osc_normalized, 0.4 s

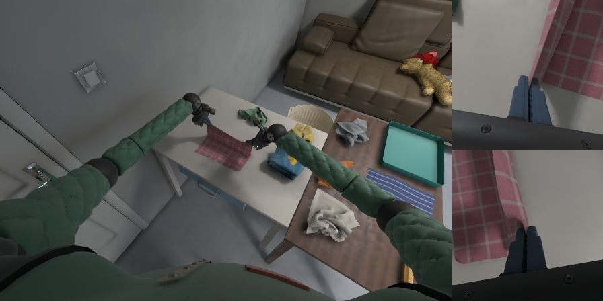R 812 -58 857, 35 47 -81, 89 -45 12, 2. L 913 182 868, 23 -31 -92, -86 37 -34, 2. Base. Head 6 53. Camera 140 7 1688, 59 6 -81, 10 -100 0

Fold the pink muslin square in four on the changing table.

[0.192, -0.094, -0.070, 0.016, 0.051, 0.020, 0.90, 0.201, -0.103, -0.072, 0.015, -0.008, 0.012, 1.00, 0.000, 0.000, 0.000, 0.000, 0.000]
